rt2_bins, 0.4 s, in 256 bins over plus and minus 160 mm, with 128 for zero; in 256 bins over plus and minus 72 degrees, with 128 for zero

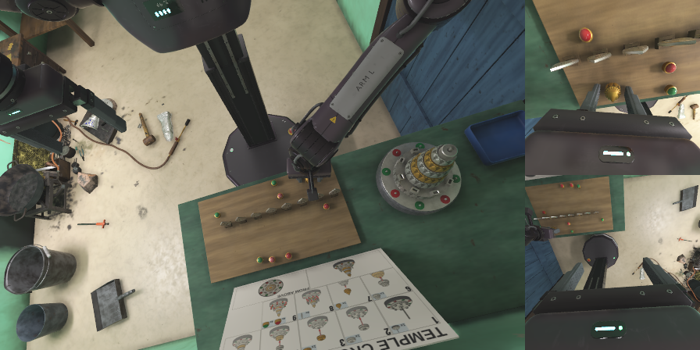R 363 -200 456, 0 0 -100, 0 -100 0, 110. L 411 155 27, 0 0 -100, -26 -97 0, 45. Base. Camera 640 101 778, -35 -10 -93, 23 95 -19

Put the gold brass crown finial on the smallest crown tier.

0 128 128 128 128 128 128 0 128 128 128 128 128 128 253 128 128 128
